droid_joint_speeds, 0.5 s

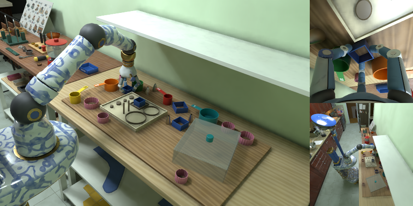R joints 5 48 26 76 -18 55 -102, 631 127 900, 7 10 -99, -55 83 4, 50, tips 0 -34 146, 26 15 145, -29 19 146. Torso joints 516. Base. Camera -218 -804 1585, 65 55 -52, 68 -73 6

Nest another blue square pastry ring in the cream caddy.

[0.01, -0.10, -0.01, 0.08, 0.01, -0.03, 0.07, 0.76, 0.000, 0.013, -0.004, -0.012, -0.006, -0.005, 0.011, -0.010, -0.007, 0.000, 0.000, 0.000, 0.000]
